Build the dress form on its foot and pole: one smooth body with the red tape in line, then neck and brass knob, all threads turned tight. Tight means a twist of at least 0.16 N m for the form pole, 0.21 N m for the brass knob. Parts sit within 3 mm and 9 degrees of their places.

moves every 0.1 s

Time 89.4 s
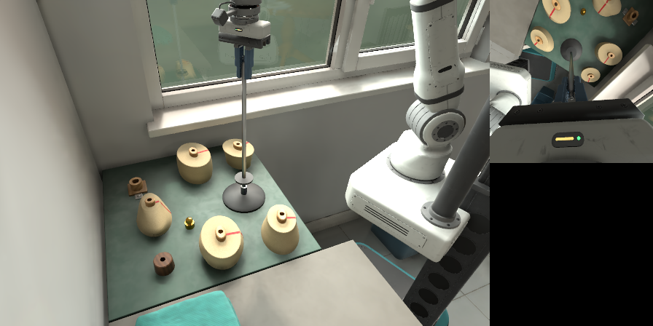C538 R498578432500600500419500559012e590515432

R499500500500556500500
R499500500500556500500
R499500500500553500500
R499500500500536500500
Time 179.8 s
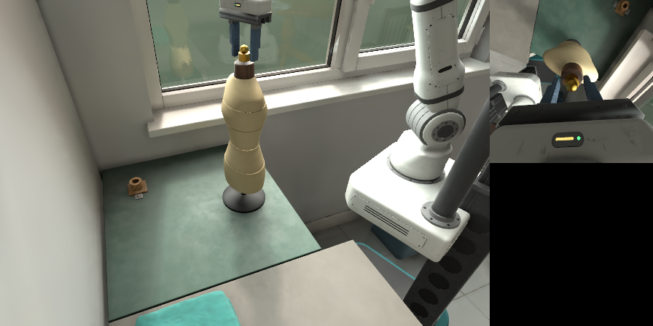C538 R498565432500600499424501565047e591515432

R500501500501457500500
R501500500500448500500
R501499500500452500500
R500500500500471500500
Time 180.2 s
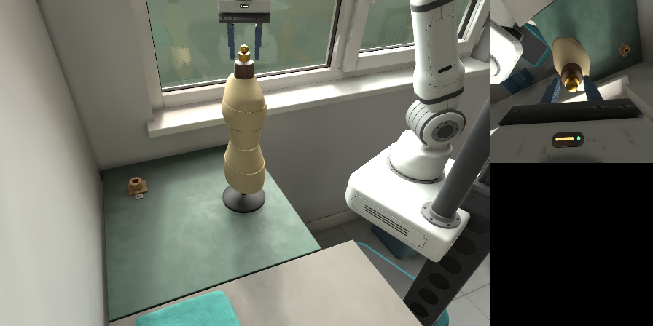C538 R498566432501600500400501503047e590515432

R500500500500489500500
hold
R500500500500500500460
R500500500500501500460
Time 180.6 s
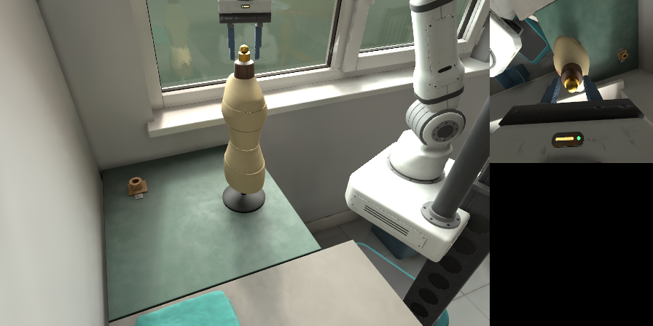C538 R498566432501600500400501494042e590515432

R500500500500501500460
R500499500500500500462
hold
hold
hold
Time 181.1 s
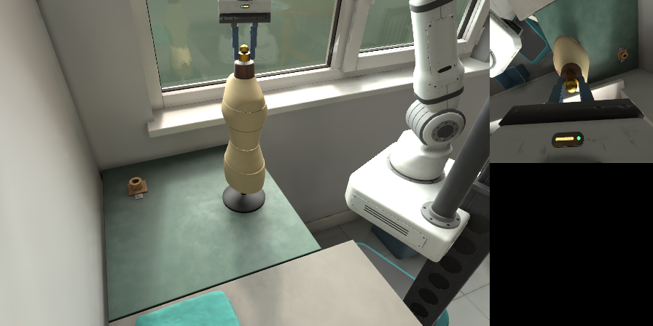C538 R498566432501600500400501494026e590515432

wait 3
R501499500
hold
hold
R501499500500523500500
R501500500500546500500
R502500501500555500500
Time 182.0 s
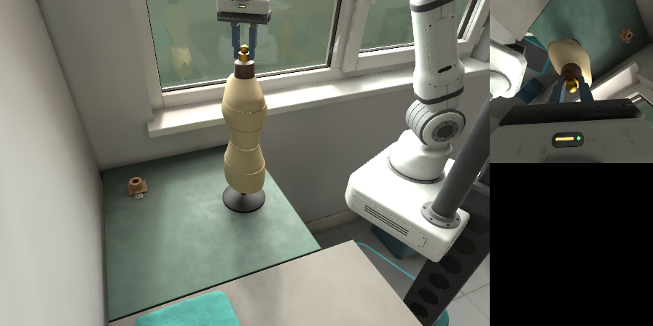C538 R498566432500600500407500536026e590515432

R502500501500556500500
R501500500500556500500
R501500500500556499500
R501500500500556499500
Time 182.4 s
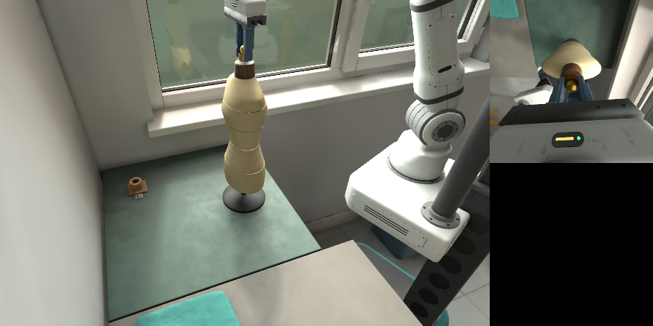C538 R498566432500600500454500589026e591515432

R502500500500557500500
R502500500500557500500
R501500500500556499500
R501500500500556499500
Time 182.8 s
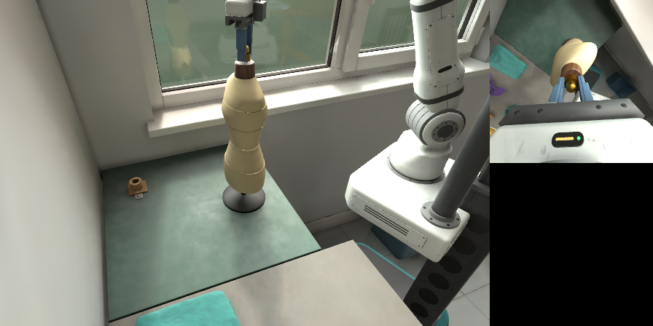C538 R498566432500600500545500589026e591515432

R501500500500556499500
R502500500500556499500
R502500499500556499500
R502500499500556499500
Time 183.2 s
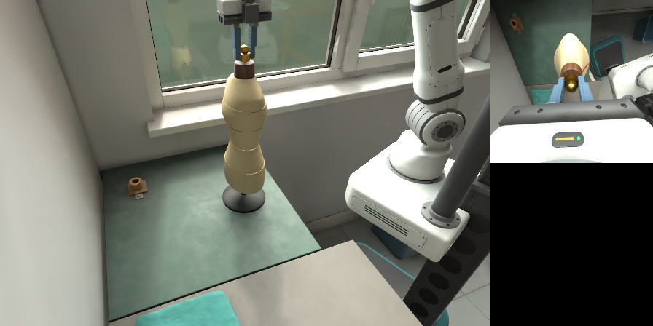C538 R498566432500600500596500527026e591515432

R502500499500556499500
R501500499500556499500
R501500499500556499500
R501500499500556500500
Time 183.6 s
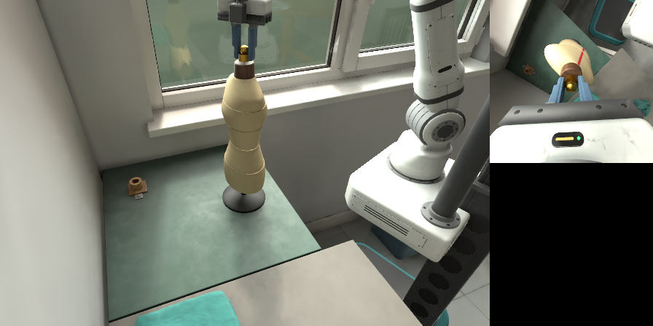C538 R498566432500600500585500448026e591515432

R501500499500556500500
R501500499500556500500
R501500500500553500500
R501500500500534500500
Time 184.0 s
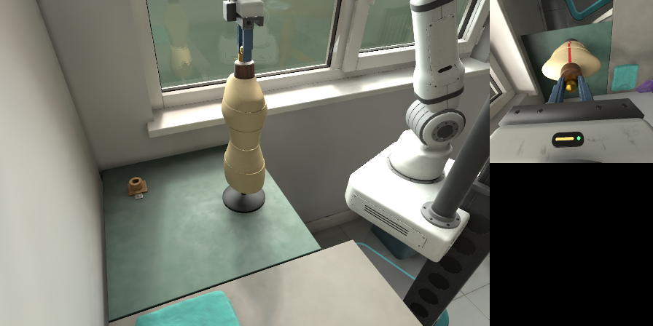C538 R498566432500600500524500403026e591515432

R501500500500513500512
hold
hold
hold
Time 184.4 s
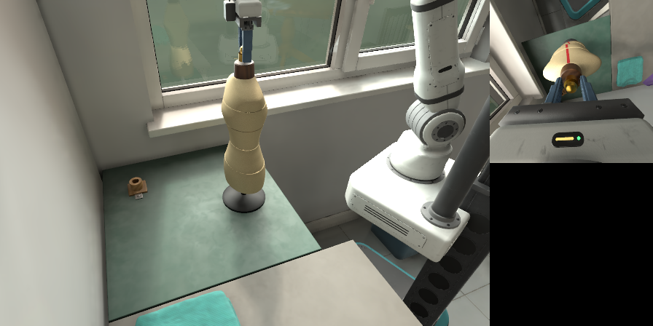C538 R498566432500600500519500402038e591515432

hold
hold
R500500500500496500500
R500500500500477500500
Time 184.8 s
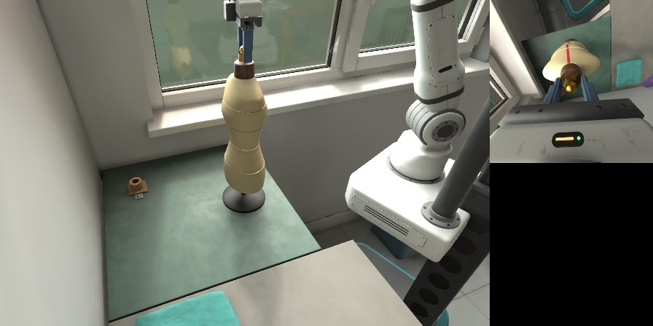C538 R498566432500600500525500403038e591515432

R500500500500456500500
R500500500500446500500
R500499500500444500500
R500499500500444500500
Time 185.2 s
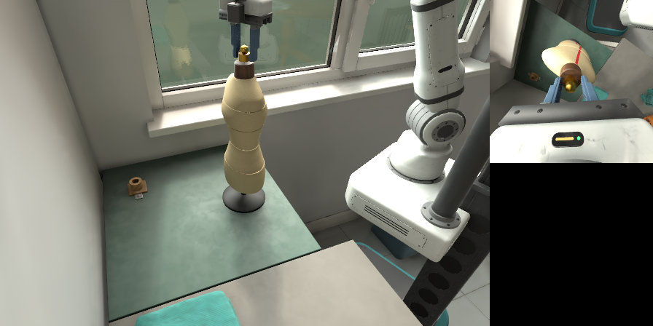C538 R498566432500600500587500450038e591514432

R500500500500444500500
R500500500500444500500
R500500500500444499500
R500500500500444499500
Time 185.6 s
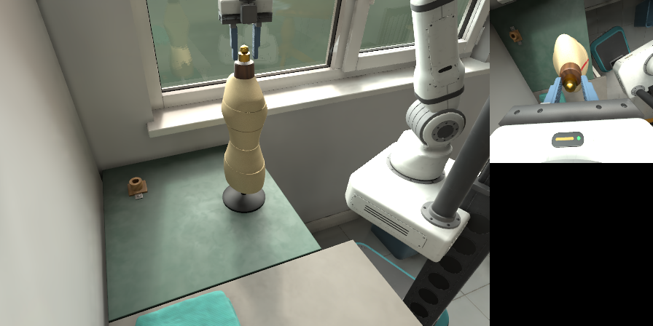C538 R498566432501600500595499530038e591515432

R500500500500444500500
R500499500499445500500
R501499500499445500500
R500500500500444500500
